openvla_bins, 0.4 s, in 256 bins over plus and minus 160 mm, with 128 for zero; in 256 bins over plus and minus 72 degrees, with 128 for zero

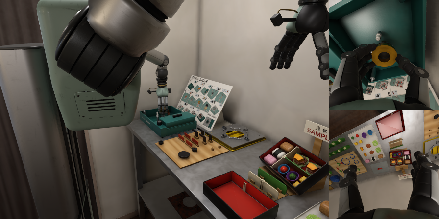R 350 -109 555, 2 94 34, -20 -33 92, 126, tips 0 -75 145, 23 74 147, 0 74 147, -23 74 147. L -13 -10 1423, 2 94 34, -6 -34 94, 51, tips 0 35 144, 23 -24 147, 0 -34 146, -23 -25 146. Base. Camera 1432, -3 -94 -34

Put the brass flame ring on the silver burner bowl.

128 128 128 128 128 128 255 128 128 128 128 128 128 128 128 128 128 128 128 129 135 131 127 127 129 74 128 128 128 128 128 128 128 128 128 128 128 128 128 128 128
